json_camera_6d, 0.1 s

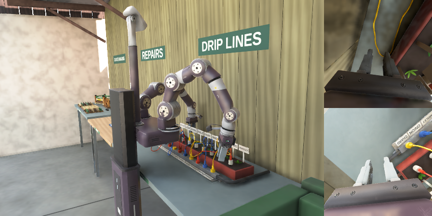R 294 243 1206, -16 95 28, 6 -27 96, 32. L 255 195 2049, 5 98 17, -78 14 -61, 29. Base. Camera 636, -4 -98 -17
{"right": {"position": [0.294, 0.243, 1.206], "rotation": [-0.985, -0.174, 0.011, 0.058, -0.271, 0.961], "gripper": 0.032}, "left": {"position": [0.255, 0.195, 2.049], "rotation": [0.621, 0.109, -0.776, -0.783, 0.144, -0.606], "gripper": 0.029}, "base": [0.000, 0.000, 0.000]}

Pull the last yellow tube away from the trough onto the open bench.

{"right": {"position": [0.294, 0.243, 1.206], "rotation": [-0.985, -0.174, 0.010, 0.058, -0.271, 0.961], "gripper": 0.032}, "left": {"position": [0.256, 0.223, 2.055], "rotation": [0.621, 0.109, -0.776, -0.782, 0.151, -0.605], "gripper": 0.029}, "base": [0.000, 0.000, 0.000]}
